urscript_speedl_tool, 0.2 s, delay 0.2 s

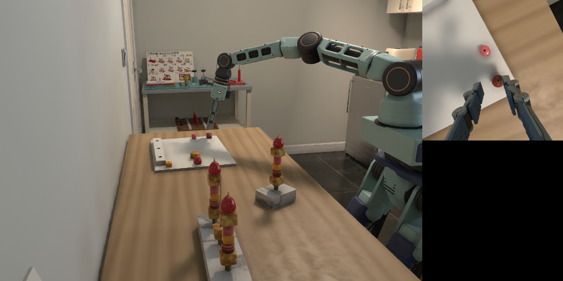R -8 419 1541, -26 97 0, 4 1 100, 37. Base. Camera 504, 0 31 95, 100 1 0

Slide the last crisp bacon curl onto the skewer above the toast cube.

speedl(in_tool([0.004, 0.003, 0.002, 0.01, -0.02, -0.01]), a=5)
rq_move(188)
set_base([0.000, 0.000, 0.00])
